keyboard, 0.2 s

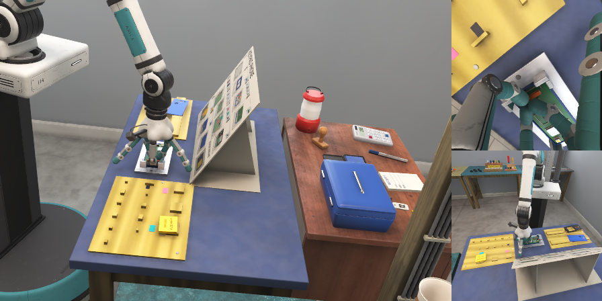R -123 766 1187, 1 100 -3, 3 3 100, 5, tips 0 -10 132, 108 -35 134, 6 8 133, -7 9 133, -103 -34 136. Base. Camera 786, 6 51 86, 99 -12 0

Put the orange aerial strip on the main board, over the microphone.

> f1 i1 x5
